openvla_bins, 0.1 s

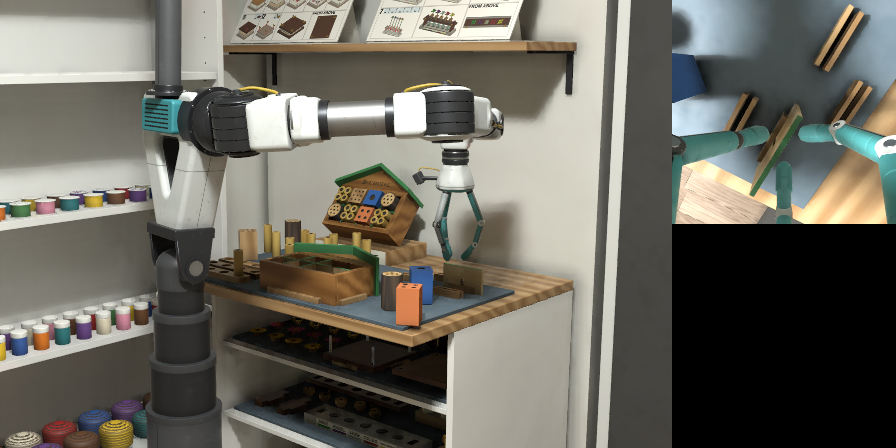R 264 67 2117, 0 99 17, 69 -12 72, 32, tips 0 -22 200, 20 11 200, -19 11 200. Base. Camera 1370, 0 -98 -18

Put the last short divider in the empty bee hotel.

129 132 130 130 128 128 46 128 128 128 128 128 128 128 128 128 128 128 128
